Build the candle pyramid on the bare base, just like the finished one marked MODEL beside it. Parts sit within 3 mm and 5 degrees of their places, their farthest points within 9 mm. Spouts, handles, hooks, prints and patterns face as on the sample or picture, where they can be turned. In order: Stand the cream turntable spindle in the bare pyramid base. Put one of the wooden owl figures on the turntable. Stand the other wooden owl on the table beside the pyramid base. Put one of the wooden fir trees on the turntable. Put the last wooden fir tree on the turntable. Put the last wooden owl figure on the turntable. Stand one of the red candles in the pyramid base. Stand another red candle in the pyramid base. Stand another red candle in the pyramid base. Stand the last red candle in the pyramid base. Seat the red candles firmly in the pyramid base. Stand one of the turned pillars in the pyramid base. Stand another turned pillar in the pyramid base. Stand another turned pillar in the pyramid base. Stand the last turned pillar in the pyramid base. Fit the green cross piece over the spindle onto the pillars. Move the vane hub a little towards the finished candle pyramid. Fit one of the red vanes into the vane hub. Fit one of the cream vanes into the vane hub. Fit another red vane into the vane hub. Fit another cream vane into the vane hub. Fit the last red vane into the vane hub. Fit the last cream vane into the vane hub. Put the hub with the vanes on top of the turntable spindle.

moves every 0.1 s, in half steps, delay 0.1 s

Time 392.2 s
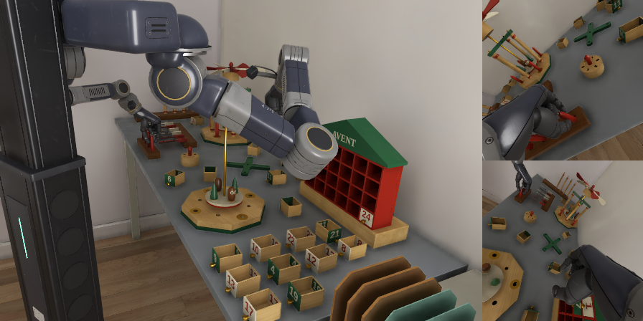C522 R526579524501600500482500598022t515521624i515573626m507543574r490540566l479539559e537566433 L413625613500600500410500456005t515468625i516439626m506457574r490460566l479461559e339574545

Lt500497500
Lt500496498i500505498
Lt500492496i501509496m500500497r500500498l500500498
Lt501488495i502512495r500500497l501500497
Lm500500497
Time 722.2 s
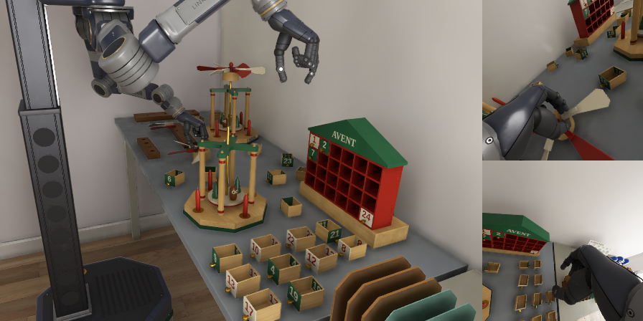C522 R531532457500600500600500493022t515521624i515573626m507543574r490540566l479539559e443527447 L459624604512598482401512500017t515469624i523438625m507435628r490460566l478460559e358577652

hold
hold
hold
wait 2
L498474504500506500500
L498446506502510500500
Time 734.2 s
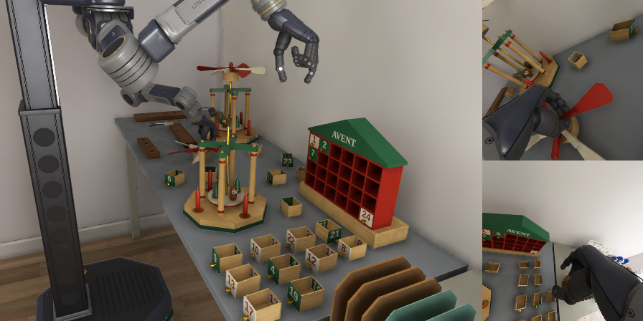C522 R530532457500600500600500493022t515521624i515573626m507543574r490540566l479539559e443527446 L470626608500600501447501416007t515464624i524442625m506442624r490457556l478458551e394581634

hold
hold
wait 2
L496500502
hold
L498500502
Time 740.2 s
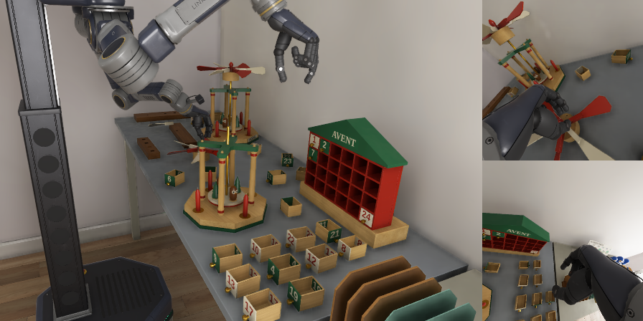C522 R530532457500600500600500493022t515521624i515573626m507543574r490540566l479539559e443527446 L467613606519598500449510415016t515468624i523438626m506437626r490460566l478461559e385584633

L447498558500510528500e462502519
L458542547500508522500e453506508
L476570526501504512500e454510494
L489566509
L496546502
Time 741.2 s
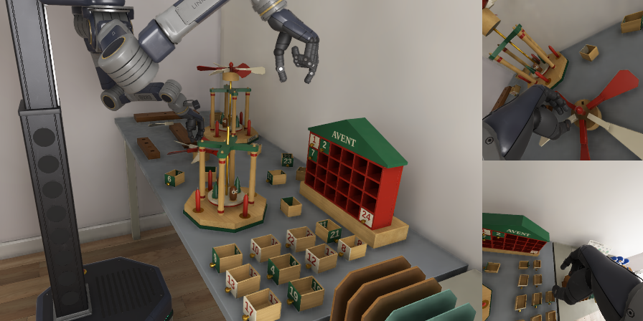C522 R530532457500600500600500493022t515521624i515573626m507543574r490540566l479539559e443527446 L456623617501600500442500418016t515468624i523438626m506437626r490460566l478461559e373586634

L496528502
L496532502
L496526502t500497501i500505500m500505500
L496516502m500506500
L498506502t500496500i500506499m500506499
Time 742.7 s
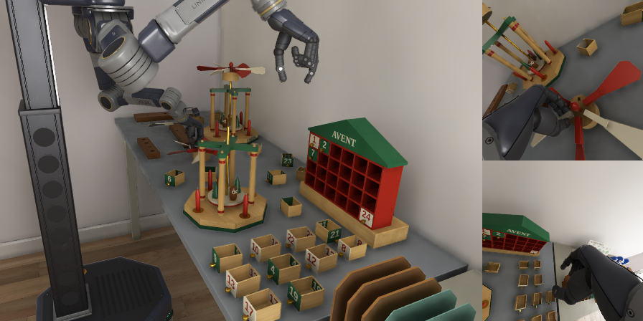C522 R530532457500600500600500493022t515521624i515573626m507543574r490540566l479539559e443527446 L456630617501600500442500418007t515465625i524443626m506443626r490460561l479461555e371587632

L496502500500490500500r500499497l500499498
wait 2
Lt502484495r500499499l500499498
hold
Lt503481493i498509497m500509496r500499499l500499499
L496506502t504474490i497512496m500512494r500499499
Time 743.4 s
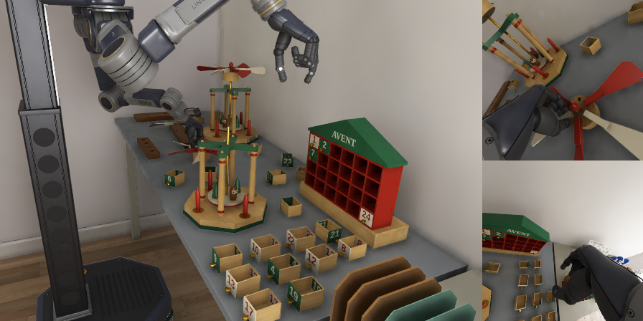C522 R530532457500600500600500493022t515521624i515573626m507543574r490540566l479539559e443527446 L456630617501600500447500415007t515465625i524443625m506443626r490459557l478459551e372587631

L496508502t504474488i497513495
L496508500498496500500t503474489r499499499
L496508500498494500500m498512494
L496508500500494502500
L496508500500494502500
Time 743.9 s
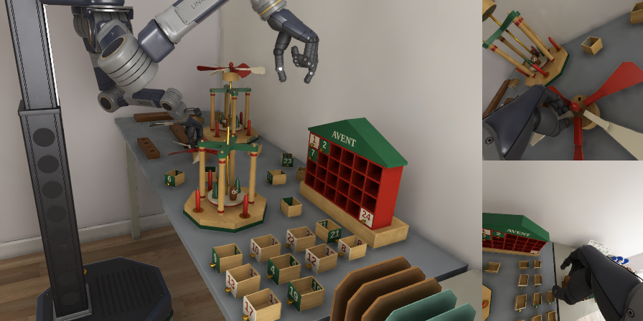C522 R530532457500600500600500493022t515521624i515573626m507543574r490540566l479539559e443527447 L456630617501600499448500414006t515464624i523444625m507443625r490458556l478458551e371588630

L496508500500496500500
hold
hold
L496508500500496502500
L496508500500492502500
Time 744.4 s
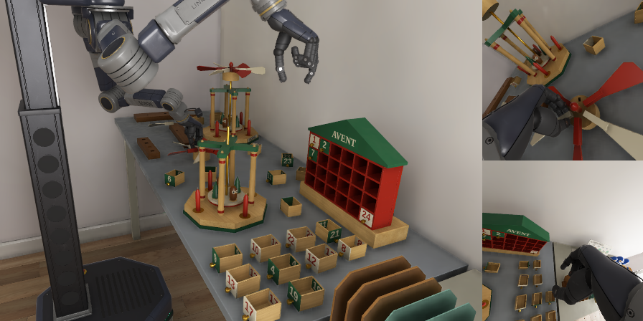C522 R530532457500600500600500493022t515521624i515573626m507543574r490540566l479539559e443527447 L456630617501600500451501413006t514464624i523444625m505443625r489458556l478458551e372588630

L496508500498490500500
L496508500498490500500
hold
hold
L496504500
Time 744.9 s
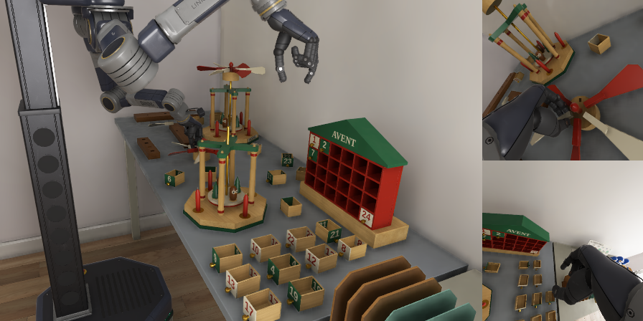C522 R530532457500600500600500493022t515521624i515573626m507543574r490540566l479539559e443527447 L456630617501600500457500410006t514464624i523444625m505443625r489458556l478458551e374588629

L498500502500502500500t503480493i499509497m500509496
L498500502t501493498i500503499m500503499
Lt500501500i500499500m500499500
Lt500502500i499498500m500498500
Lt500503500i499497500m500497500
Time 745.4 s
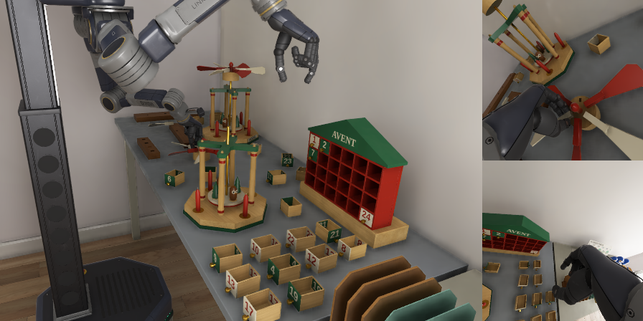C522 R530532457500600500600500493022t515521624i515573626m507543574r490540566l479539559e443527447 L456630617501600500457500410007t514465625i523443626m505443626r489458556l478458551e374588629

Lt500503500i500497500m500497500
hold
Lt500501500m500498500r500500503l501502502
L498496502i501498500m501498500r500501504l501503503
L498482502e505496508
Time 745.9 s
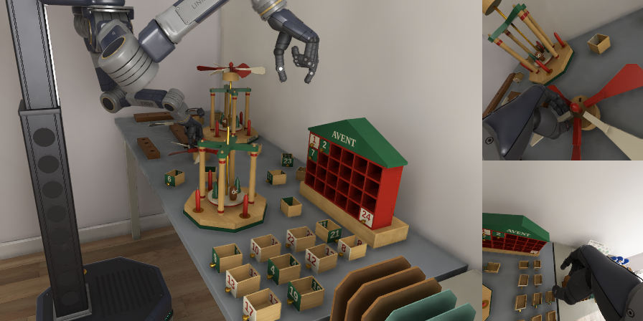C522 R530532457500600500600500493022t515521624i515573626m507543574r490540566l479539559e443527446 L456630617501600500457500410015t514469625i523439626m505439626r489458557l478459551e374588629

L498468500t501500500l500499504e509494513
L496468500r500500502l500499503e509496511
L496474502l500500503
L498484502r500500502l501501503
Lr500500502
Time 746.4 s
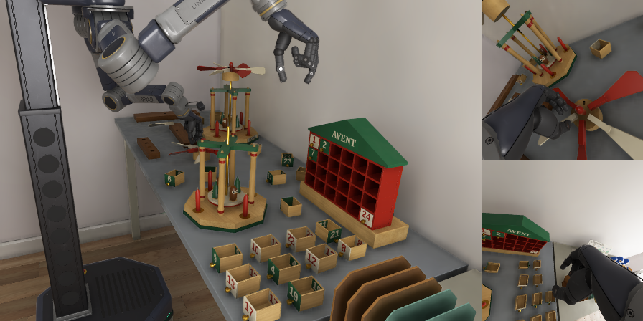C522 R530532457500600500600500493022t515521624i515573626m507543574r490540566l479539559e443527446 L456624617501600500457500410017t515469625i524438626m506437626r490459561l478460557e376587631

Lr500500502
Lr500500502l500500501
L496500506r500500502
L486500525498494500500
L474500548498488500500r500501501
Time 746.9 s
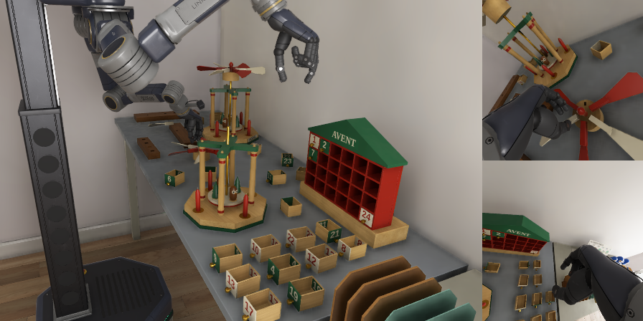C522 R530532457500600500600500493022t515521624i515573626m507543574r490540566l479539559e443527446 L455623618501600499457500410017t515469625i524438626m506437626r490459565l478461559e376587631

L464500571500482498500e453506490
L459502587500478498500r500501501e450502496
L455502593500476500500e456498503
L455502595500476500500e461494513
L454502597500474500500e466490519
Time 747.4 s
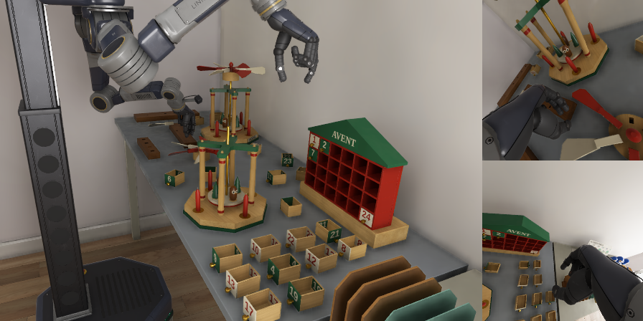C522 R530532457500600500600500493022t515521624i515573626m507543574r490540566l479539559e443527446 L446624639502600499475500403017t515469625i524438626m506437626r490460566l478461559e363588630

L455502595500474500500e470490520
L455502595500476500500
L455502595500476500500
L455502595500474500500
L455502595502474500500
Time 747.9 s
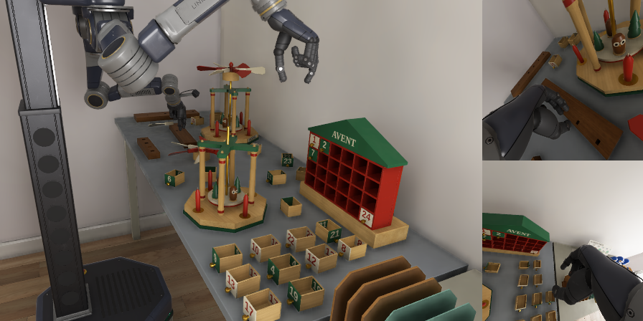C522 R530532457500600500600500493022t515521624i515573626m507543574r490540566l479539559e443527446 L434624665503600499498499400017t515469625i524438626m506437626r490460566l478461559e354585634

L455504593502476500500e488490519
L457502593500476498500e492486525
L457502595500476498500e496486528
L457502593500476500500e500486530
L457502591500476500500e502484532
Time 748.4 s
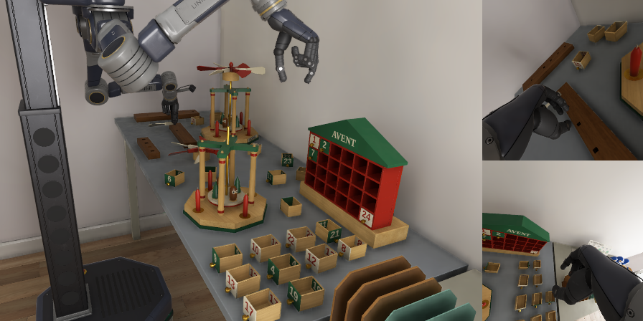C522 R530532457500600500600500493022t515521624i515573626m507543574r490540566l479539559e443527447 L422625691503600500522499402017t515469625i524437626m506437626r490460566l478461559e351582640

L459500585502478500500e504484532
L469500568502482500500e504486526
L479500544500488498500e502490520
L486500523
hold
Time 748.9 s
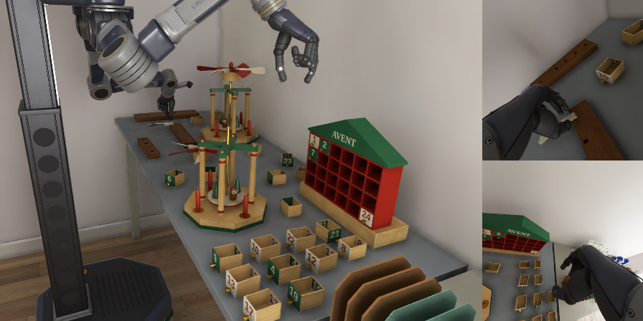C522 R530532457500600500600500493022t515521624i515573626m507543574r490540566l479539559e443527447 L414626709503600500537499407017t515469625i524437626m506437626r490460566l478461559e352579647

hold
hold
hold
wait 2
L500500498
hold
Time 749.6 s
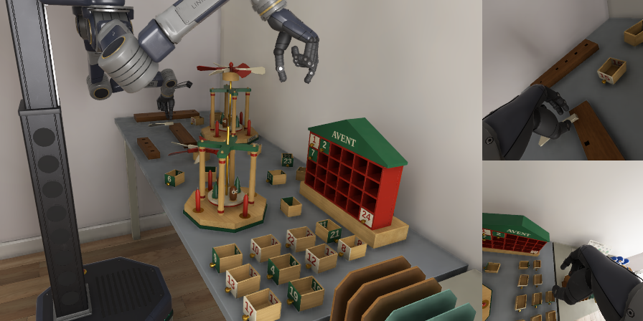C522 R530532457500600500600500493022t515521624i515573626m507543574r490540566l479539559e443527446 L414626710504600501537499407017t515469625i524437626m506437626r490460566l478461559e352579647

L498500500
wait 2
L498514500500498502500
L496528500
L498530500502500500500
L498524502t500495500i500505500m500505500
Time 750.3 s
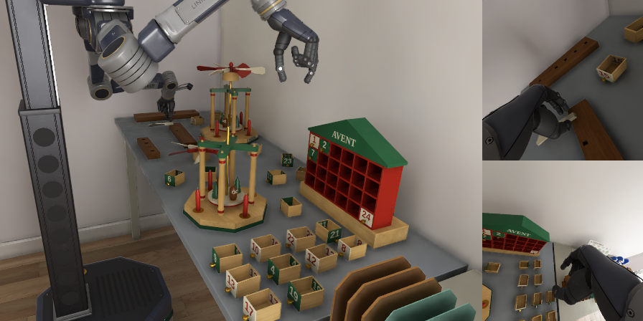C522 R530532457500600500600500493022t515521624i515573626m507543574r490540566l479539559e443527446 L414629709503600500538499408017t515469625i524437626m506437626r490460566l478461559e353579647

L498514502t500494500i500506500m500506500
L498506500t500494500i500506500m500506500
Lt500499500i500506500m500506500
Lt500494498i499503499m500503498
Lt501488496i499505498m500505497r500500497l501499498
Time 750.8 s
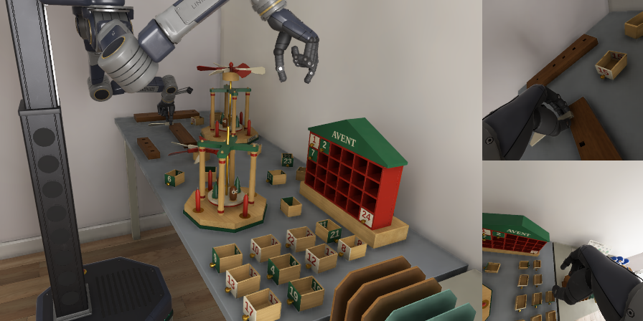C522 R530532457500600500600500493022t515521624i515573626m507543574r490540566l479539559e443527446 L414632710503600502538500408009t515466625i524442626m506442627r490460566l478461559e353580646

Lt502483494i498506497m500506496
Lr500500497l501499497
Li498508497m499508497r500500497
Lt501485495l500500498
Li499509497r500500497l500500498
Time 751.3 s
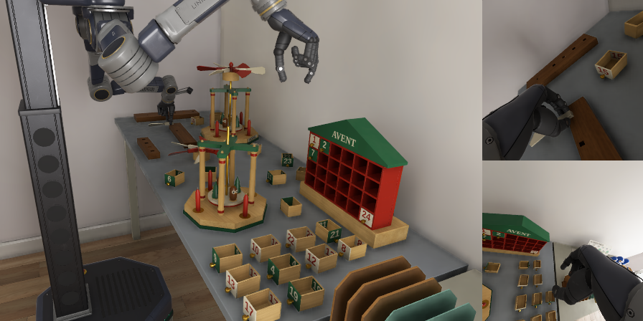C522 R530532457500600500600500493022t515521624i515573626m507543574r490540566l479539559e443527446 L414632710503600501538500408007t515464624i524442626m507442626r490460562l479460556e353580646

L498496500
L498482500m500508496r500499497l500499498
L498466500
L498462500r500499497l500499498
L498466500e497490514
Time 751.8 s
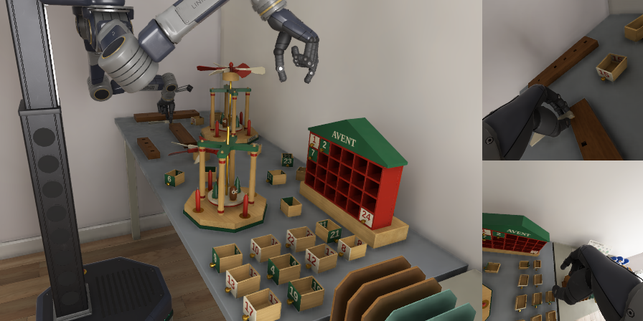C522 R530532457500600500600500493022t515521624i515573626m507543574r490540566l479539559e443527446 L414629710503600501538500408007t515464624i524443626m507443626r490459559l478459553e353579646

L498480502
Lr500499499l500499499
hold
L498500500
L498498498
L503490492500508500500
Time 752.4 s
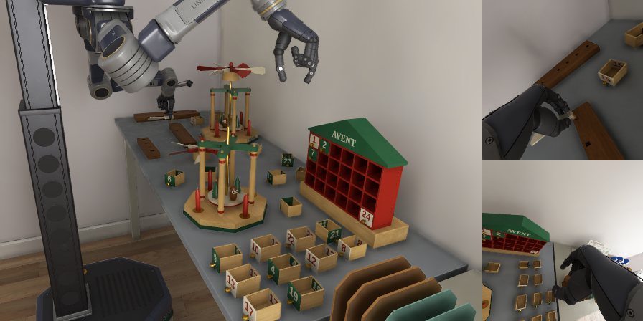C522 R530532457500600500600500493022t515521624i515573626m507543574r490540566l479539559e443527447 L414624710503600501538500408007t515464624i524443626m507443626r490458556l478458551e352578648

L507480485500520500500
L514470475500528500500
L516464471500534500500
L516462469500536500500
L516462469500536500500e478492502
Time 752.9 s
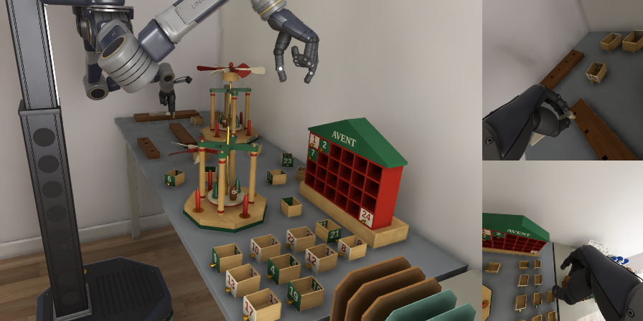C522 R530532457500600500600500493022t515521624i515573626m507543574r490540566l479539559e443527446 L417617704503600501516501401007t515464624i524443626m507443626r490458556l478458551e349578646

L519466467498536500500e477490506
L519470467498536500500e480490504
L519476465500538500500
L521480463500538500500
L523488462500536500500
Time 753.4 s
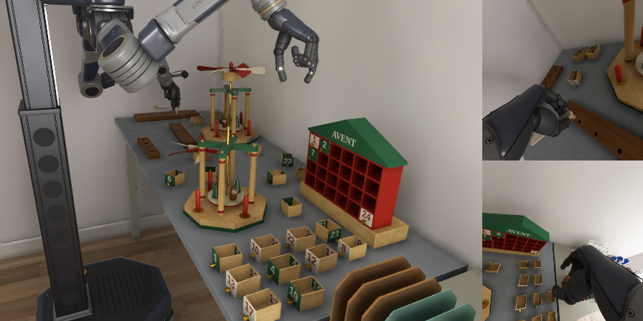C522 R530532457500600500600500493022t515521624i515573626m507543574r490540566l479539559e443527447 L423609694502600500480500402007t515464624i524443626m507443626r490458556l478458551e343576646

L523492458500536500500
L523496456500536498500e486490505
L525498458500536498500t502485495r500499499
L525500458500536500500
L525500456500536500500
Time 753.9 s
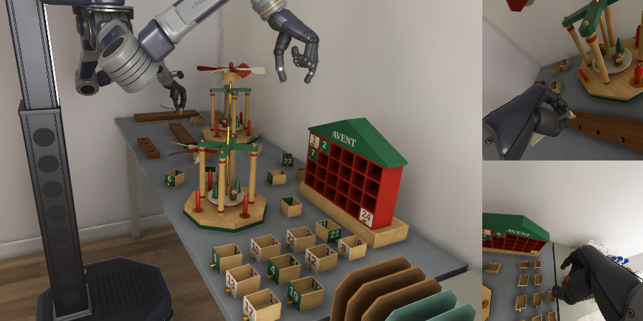C522 R530532457500600500600500493022t515521624i515573626m507543574r490540566l479539559e443527447 L431607683502600500448501415007t515464624i524443626m507443626r490457556l478458551e339574647

L525500456500536500500
L525500456498536500500
L525498456498536498500
L523498456500536498500
L523500456500536500500e504482526
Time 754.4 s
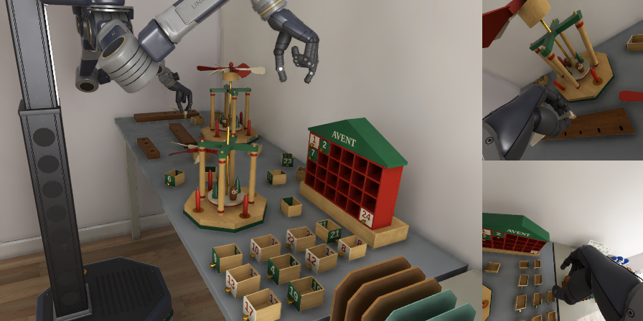C522 R530532457500600500600500493022t515521624i515573626m507543574r490540566l479539559e443527447 L438607670502600499422501437007t515465624i524443626m507443626r490457556l478458551e339572650

L525500456500536500500
L525500456500538500500
L525498456500536498500
L525498458500536498500
L525500456500536500500
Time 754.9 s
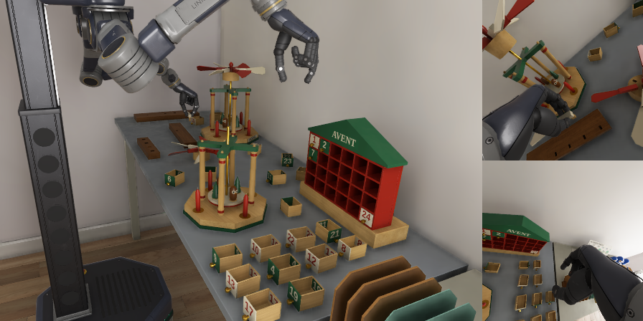C522 R530532457500600500600500493022t515521624i515573626m507543574r490540566l479539559e443527447 L446607658502600499405501468007t515465624i524443626m507443626r490457556l478458551e342567657

L525500456500536500500
L525498456498536498500
L525498456498536498500
L523500458500536500500e538476531
L523500456500536500500
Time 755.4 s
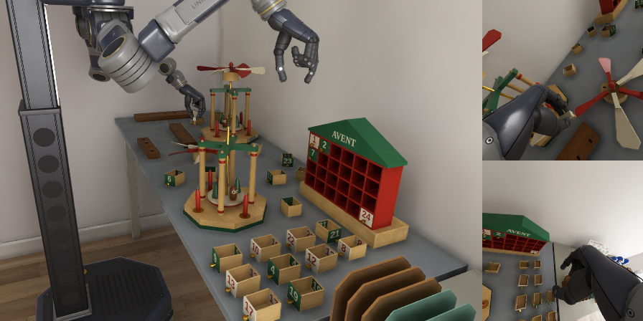C522 R530532457500600500600500493022t515521624i515573626m507543574r490540566l479539559e443527447 L454607645501600498400501503007t515465624i524443626m507443626r490457556l478458551e350563665

L525500456500536498500
L525502458500536498500
L523504460500536498500
L521510460498536500500
L521516462498536500500
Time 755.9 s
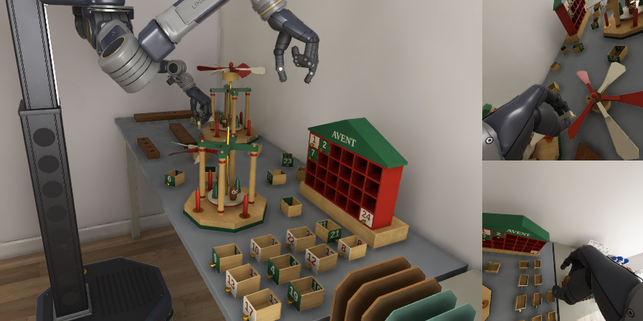C522 R530532457500600500600500493022t515521624i515573626m507543574r490540566l479539559e443527446 L461608633501600498407502537007t515465624i524443626m507443626r490457556l478458551e362558671

L521524465500536498500
L519530467500536498500
L517532467500536498500
L517534467500538498500
L516534469500536498500
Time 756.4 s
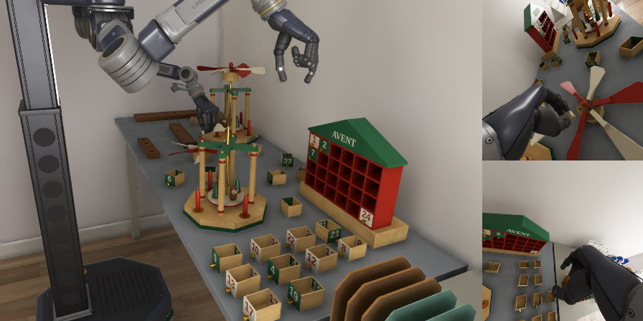C522 R530532457500600500600500493022t515521624i515573626m507543574r490540566l479539559e443527446 L467616624501600498425502567007t515465624i524443626m507443626r490457556l478458551e375558671

L514532471500534500500t503485495e549504486
L512526479500526500500e541502487
L507518487500518498500e527504488
L501508492498510498500
hold
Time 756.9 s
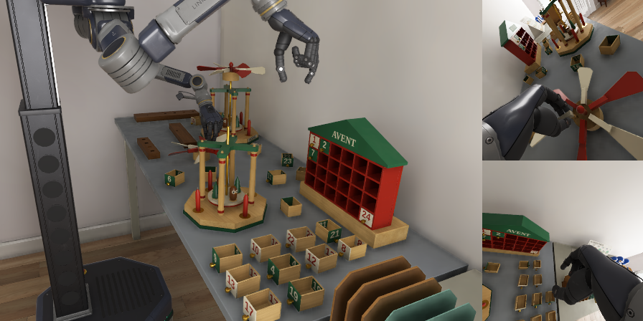C522 R531532457500600500600500493022t515521624i515573626m507543574r490540566l479539559e443527446 L471623617501600497444502583007t516465624i524443626m507443626r490457556l478458551e386559667

hold
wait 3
L498500502
L498498504
hold
hold
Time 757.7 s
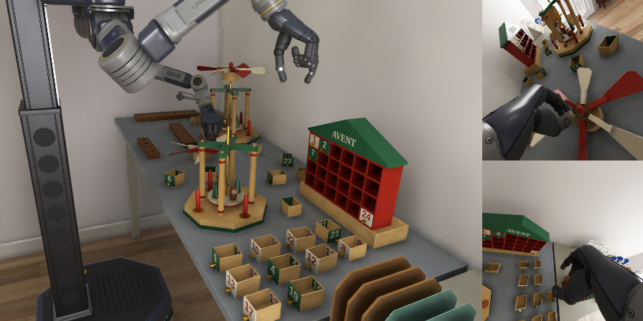C522 R530532457500600500600500493022t515521624i515573626m507543574r490540566l479539559e443527446 L471623617501600497445503583007t516465624i524443626m507443626r490457556l478458551e386559666

hold
L496502500502504500500
L496504498502506500500
L496506498
L496508500
L496510500
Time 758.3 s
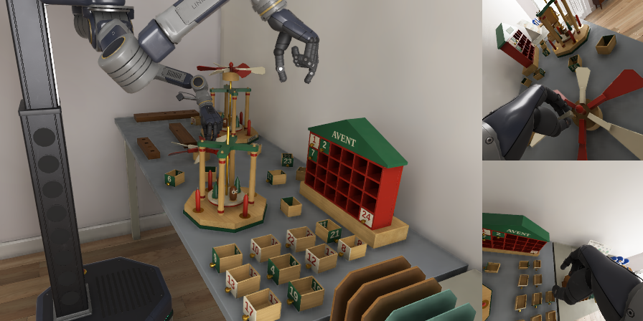C522 R530532457500600500600500493022t515521624i515573626m507543574r490540566l479539559e443527446 L470624617501600498447502585007t516465624i524443626m507443626r490457556l478458551e387559666

L498510500
hold
L498502502
hold
hold
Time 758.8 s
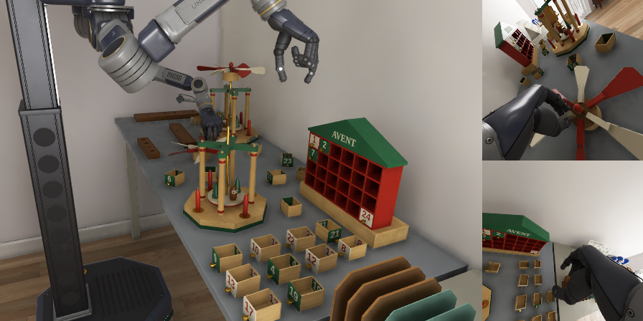C522 R530532457500600500600500493022t515521624i515573626m507543574r490540566l479539559e443527446 L470626617501600498447502585007t516465624i524443626m507443626r490457556l478458551e387560665

L496506500t502482494i498510496m499509496
L496512500502500500500t503473489i497514494m498513493r500500501
L496516502502500498500t503472488i496515494m498514493
L496516502r499500500
Lt504472488
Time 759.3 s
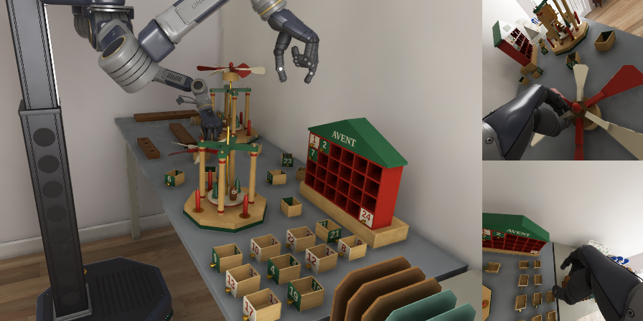C522 R530532457500600500600500493022t515521624i515573626m507543574r490540566l479539559e443527446 L470628617501600499447502585006t515464624i524443625m505443625r490457556l478458551e387561665

hold
hold
L498502500500506500500
L498500500500512500500
hold
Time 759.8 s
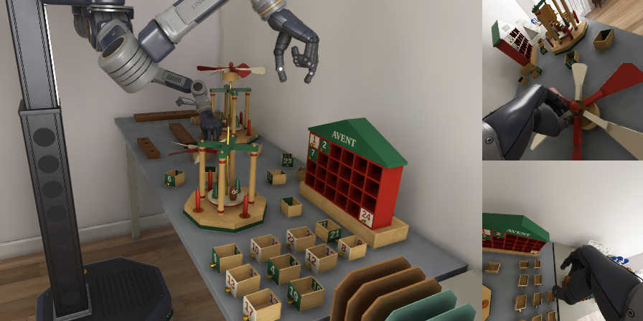C522 R530532457500600500600500493022t515521624i515573626m507543574r490540566l479539559e443527446 L470629617501600498448502586006t515464624i523443626m505444625r489457556l478458551e387562664

Lt502478491i499512495m501509495
L498498500t500492498i500504499m500503499
Lt500501500i500499500m500499500
Lt500502500i499498500m499498500
Lt500503500i499497500m499497500
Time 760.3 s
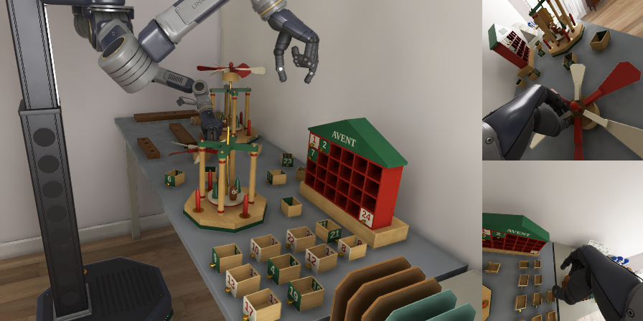C522 R530532457500600500600500493022t515521624i515573626m507543574r490540566l479539559e443527446 L470629617501600498451502587008t515465625i524442626m505443626r489457556l478458551e388562664

Lt500503500i499497500m499497500
hold
Lt500501500i500498500m501498500r500502502l500501501
L498496502i501499500r500501504l501503503
L496484504500500498500
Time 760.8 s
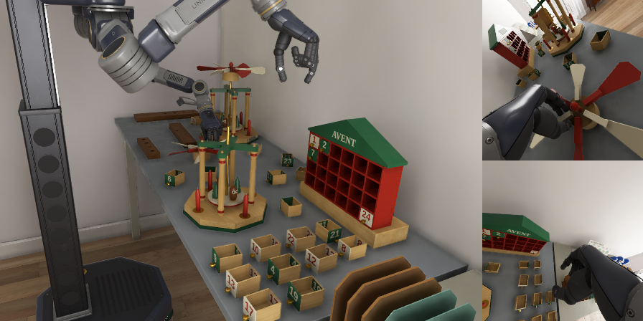C522 R530532457500600500600500493022t515521624i515573626m507543574r490540566l479539559e443527446 L470629617501600498451502587016t515469625i522438626m504439626r489458557l478458552e388562664

L494472506501498492500r500500502l501502503e485490515
L487478511499496482500m501499500r500500502
L485490517500494476500r500499503l501500502
L485498515500492478500r500499503
L489500511499494482500r500500502l501500502
